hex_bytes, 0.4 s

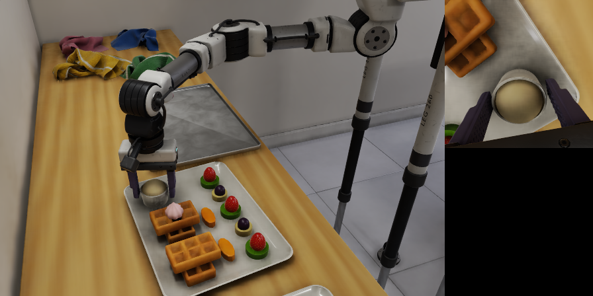R -157 550 671, 0 100 1, -100 0 -1, 66. Base. Camera 583, -1 55 84, 100 2 0

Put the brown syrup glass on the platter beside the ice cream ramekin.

7B08186A0800800800664800800800
